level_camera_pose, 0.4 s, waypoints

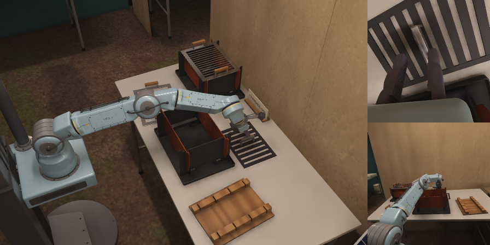R 242 1216 1116, 43 90 9, 21 0 -98, 30. Base. Camera 1300, -2 72 70, 100 2 0
R561804529543590509521500402030 B500500500

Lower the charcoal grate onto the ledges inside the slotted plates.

R563816530543590509521500402030
